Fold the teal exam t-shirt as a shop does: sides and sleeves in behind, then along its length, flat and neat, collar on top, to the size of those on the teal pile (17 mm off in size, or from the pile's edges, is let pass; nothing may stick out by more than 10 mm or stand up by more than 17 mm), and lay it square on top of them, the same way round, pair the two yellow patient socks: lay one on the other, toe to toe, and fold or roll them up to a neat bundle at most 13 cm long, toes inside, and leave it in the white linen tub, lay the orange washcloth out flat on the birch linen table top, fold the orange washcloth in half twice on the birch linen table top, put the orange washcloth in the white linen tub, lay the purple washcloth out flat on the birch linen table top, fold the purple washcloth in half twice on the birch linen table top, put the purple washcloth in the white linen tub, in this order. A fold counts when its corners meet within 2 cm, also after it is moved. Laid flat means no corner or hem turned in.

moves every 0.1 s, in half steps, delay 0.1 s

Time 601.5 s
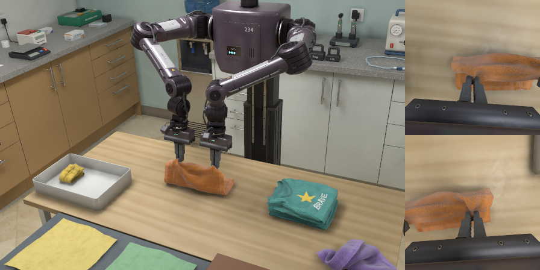C528 R465721611494599490412500547004e437615674 L499721595494599490412500547004e570619601

R490496483497500501500 L490494483
R491498485 L493496486497500501500
R494498493 L497498492
hold
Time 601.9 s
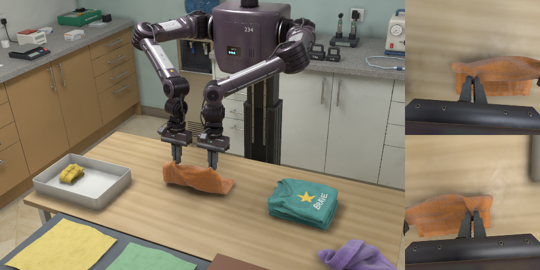C528 R463721606494599488412500547004e438615673 L497720591494599488412500547004e568619601

R501498503499500502500
hold
hold
R501498503
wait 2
R504502506 L504502506
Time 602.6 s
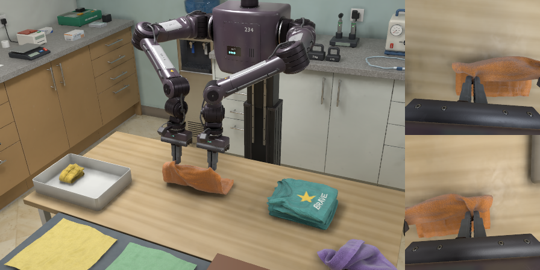C528 R463721606493599488412500547004e438615673 L497720591494599488412500547004e568619601

R506508511501500498500 L506508511502500501500
R506512516 L509512515503500499500
R508512517503500499500 L511514516
R509514519 L510516517503498499500
